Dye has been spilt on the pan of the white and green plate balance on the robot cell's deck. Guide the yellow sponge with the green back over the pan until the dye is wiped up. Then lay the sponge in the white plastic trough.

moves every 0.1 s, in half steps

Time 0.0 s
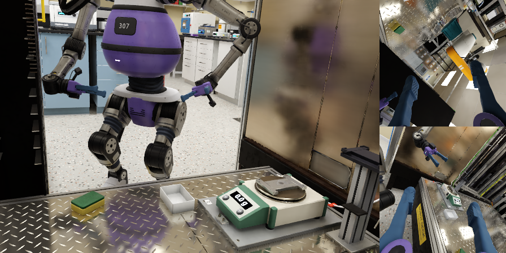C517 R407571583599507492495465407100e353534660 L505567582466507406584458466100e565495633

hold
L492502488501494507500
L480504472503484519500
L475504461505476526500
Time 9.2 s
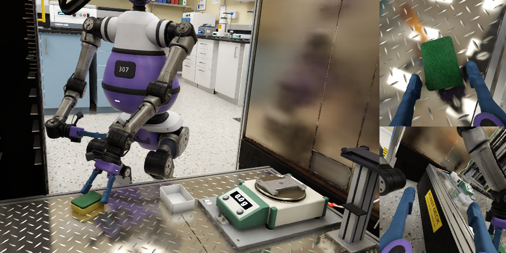C517 R407620583599507492495465407100e353584660 L422647495469583453417500556086e467569588

L500514500
L500504500
hold
L500500500500500500462
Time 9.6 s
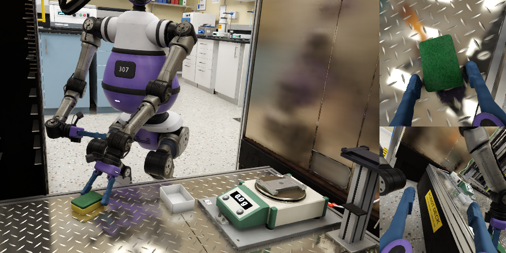C517 R407620583599507492495465407100e353584660 L422648495469583453417500556086e467567587

hold
hold
hold
hold
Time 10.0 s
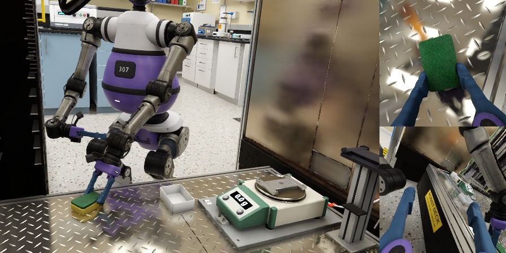C517 R407620583599507492495465407100e353584660 L422648495469583453417500556050e467567587

hold
L500500500500500500497
hold
hold
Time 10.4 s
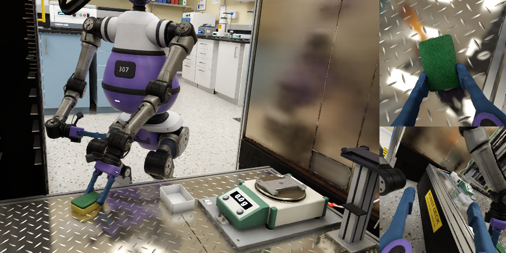C517 R407620583599507492495465407100e353584660 L422648495469583453417500556049e467567587

hold
hold
hold
L501490501
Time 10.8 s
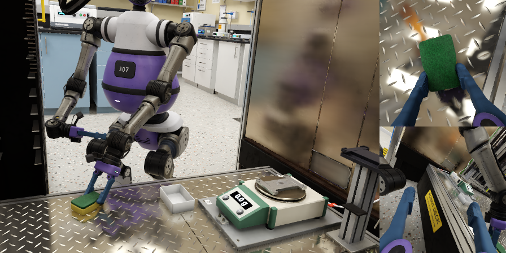C517 R407620583599507492495465407100e353584660 L422648495469583453417500556049e467567587

L504476502
L507452499
L511430500
L515412502
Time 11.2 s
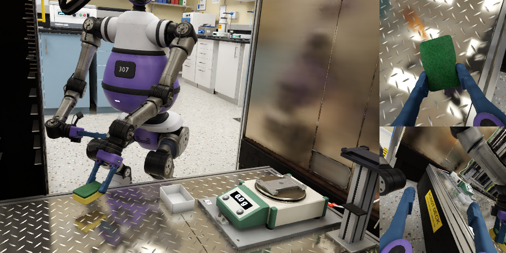C517 R407621583599507492495465407100e353584660 L424635495469583453417500556049e469573593

L521404502500498500500
L533402500500496500500
L544408500500496500500
L561420501500492500500
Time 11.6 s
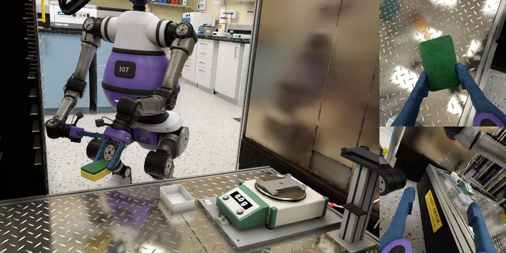C517 R407621583599507492495465407100e353584660 L432614495470582452415501553049e472577597

L578432502500488500500
L589452502500484500500e526510511
L599468501500482500500e528512512
L603484503500482500500
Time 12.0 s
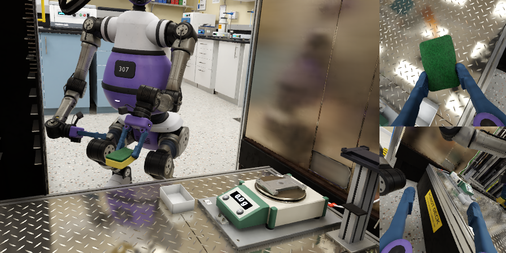C517 R407620583599507492495465407100e353583660 L452604496476582448409500542049e479580600

L606496503500480500500
L605500504500480500500
L605502504500480500500
L607502504500480500500
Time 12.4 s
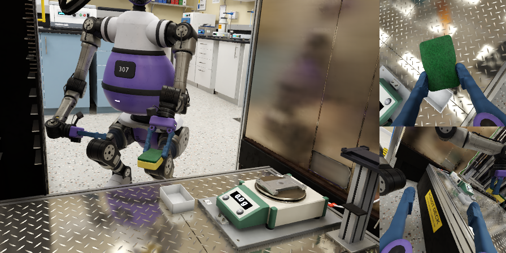C517 R407621583599507492495465407100e353584660 L476604497484582445404500528049e488582604

L607500504499480499500
L605500504499480499500
L605500504500480500500
L606502506500480500500
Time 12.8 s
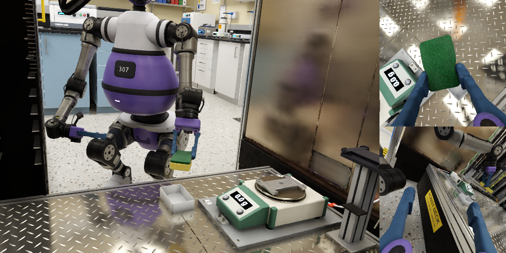C517 R407621583599507492495465407100e353584660 L500604498493582443401500513049e496583606

L605502504499480499500e528498504
L605502504499480499500
L606500506500480500500
L606500506500480500500
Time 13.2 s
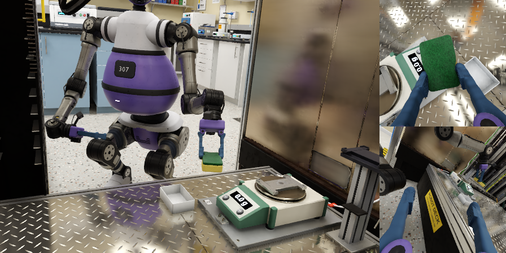C517 R407621583599507492495465407100e353583660 L523604499502581442400500497049e504582606

L605500504499480499500
L605502504499480499500
L606502506500480500500
L606500506500480500500
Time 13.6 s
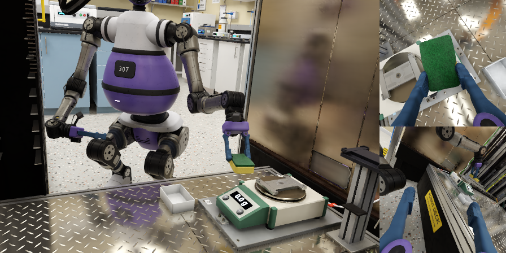C517 R407621583599507492495465407100e353583660 L544605500510581442401500484049e512580605

L604500507499480499500
L604500507499478499500
L603500506499480499500
L595500505499482499500
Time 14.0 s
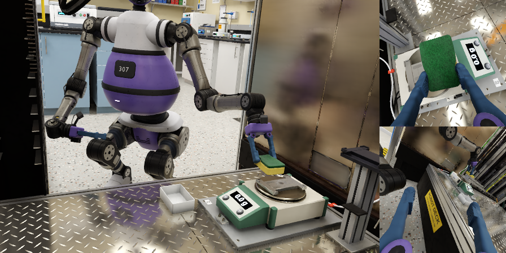C517 R407621583599507492495465407100e353583660 L570605502520581444405500467049e521576602

L580500505500484500500
L557498502500488500500
L534498501
L515500502499496499500
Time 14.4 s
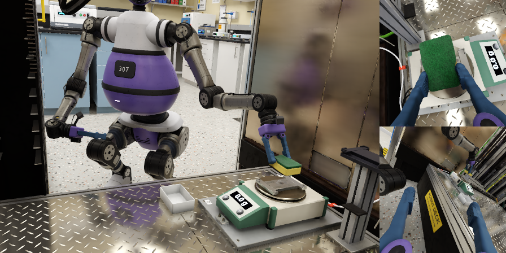C517 R407621583599507492495465407100e353583660 L581605502523581446408500461049e526572600

hold
hold
hold
L500508506
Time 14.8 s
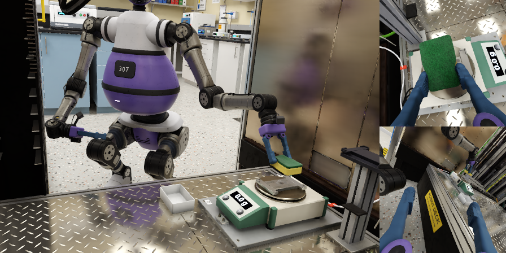C517 R407621583599507492495465407100e353583660 L581605503524580445408500460049e526572600

L501516510
L500530508e491508505
L498542504e490506501
L499560501e493506501
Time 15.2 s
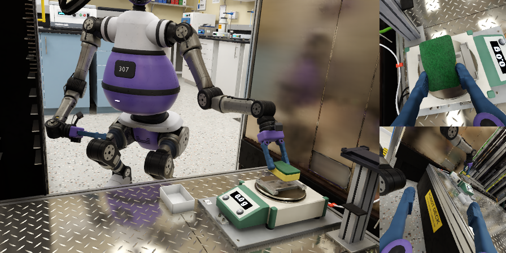C517 R407621583599507492495465407100e353583660 L581611504524580445408500460049e524573601

L499568501e494504500
L492542497
L483508491500500500500
L471502486
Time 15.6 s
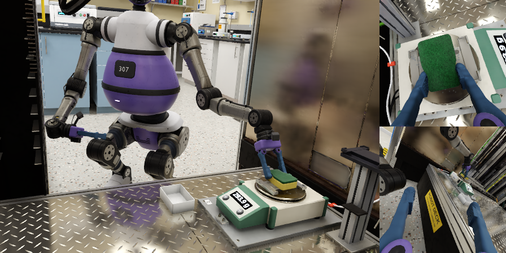C517 R407621583599507492495465407100e353583660 L579620503524580445408501460049e523574601

L465500486
L478500491
L497502500
L519502509
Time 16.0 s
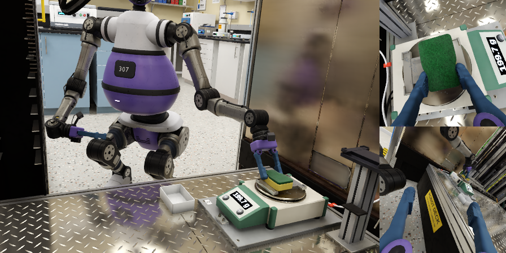C517 R407621583599507492495465407100e353583660 L576620502524580445408500460049e521574600

L538500517
L547500519
L543502517
L529502508
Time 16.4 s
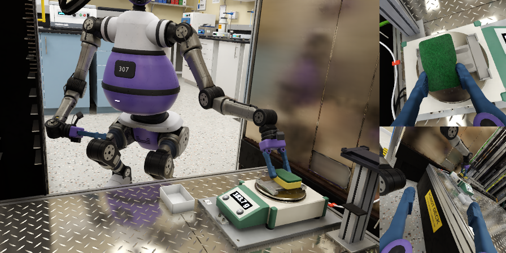C517 R407620583599507492495465407100e353583660 L585620506524580445408500460049e526573601

L516500494
L513498467496500498500
L514498441494500497500
L516496428493500495500
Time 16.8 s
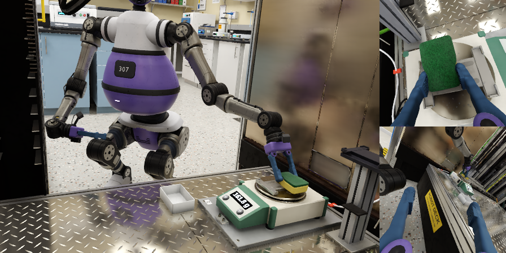C517 R407621583599507492495465407100e353583660 L588619496525578443408500460049e528567595

L516494431492500497500
L511498449492500497500
L508504471494500497500
L503512489
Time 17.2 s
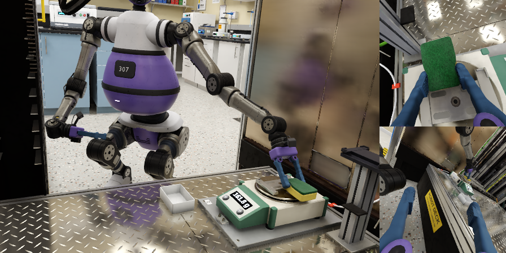C517 R407621583599507492495465407100e353583660 L591619487526575440408500460049e532553583

L499516501
L497514506503500500500
L494510505507500505500
L489506500507500505500
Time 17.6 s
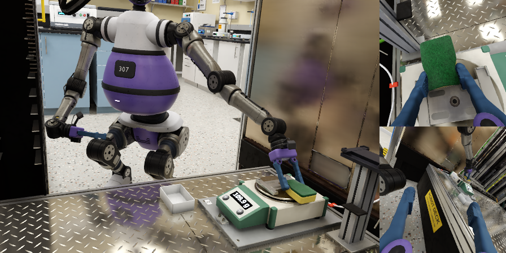C517 R407621583599507492495465407100e353583660 L590621488525577441408500460049e532551581

L482504495506500503500
L479504492504500502500
L478502491504500502500
L483490494
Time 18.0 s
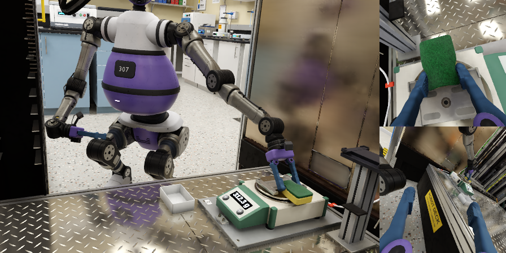C517 R407621583599507492495465407100e353583660 L586622486525579444408500460049e531550579

L490474498501500501500
L491468511501500501500
L486470523501500501500
L477480549504500502500
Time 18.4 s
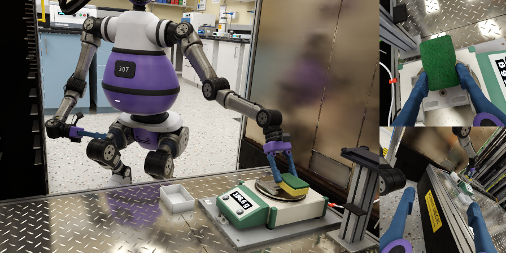C517 R407620583599507492495465407100e353583660 L583615490524580445408500460049e528560586

L467490568506500503500
L461494582506500503500e470572577
L457496592508500503500
L456498597508500503500
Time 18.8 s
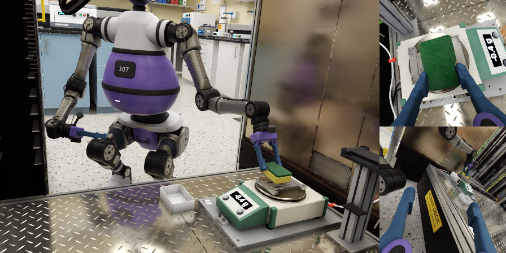C517 R407620583599507492495465407100e353583660 L574614509522584450408500460049e522575603

L458502593508500503500
L466510575
L475520553
L486532526
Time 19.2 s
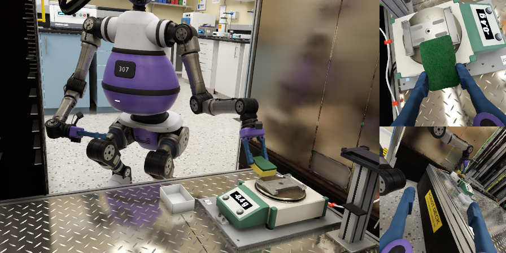C517 R407620583599507492495465407100e353583660 L567617524521585452408501460049e516583618

L498536504
L506524489
L509506481
L511498479
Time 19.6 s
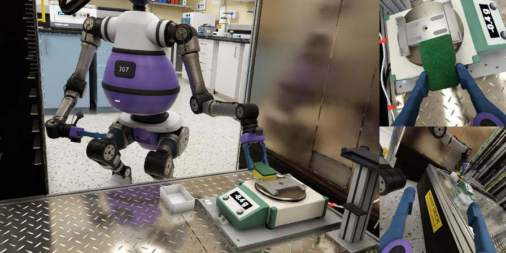C517 R407621583599507492495465407100e353583660 L568621522521585452408500460049e516583617

L513498482
L520500495
L527500508
L532500514
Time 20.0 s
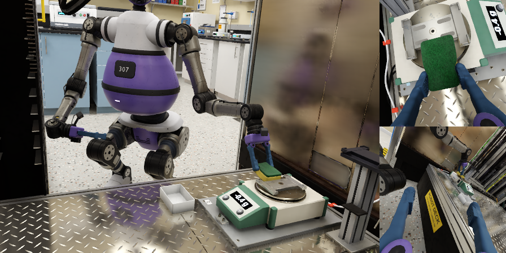C517 R407621583599507492495465407100e353583660 L573621521521585452408500460049e519582615

L531498513
L519484512
L507470507
L500458494496500498500
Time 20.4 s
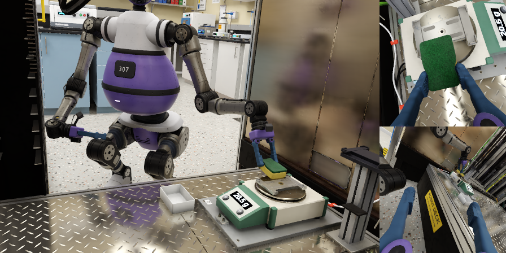C517 R407621583599507492495465407100e353583660 L577616523521585452408501460049e522581616

L501452483493500498500
L506450462493500498500
L511452444494500497500
L514460435494500497500
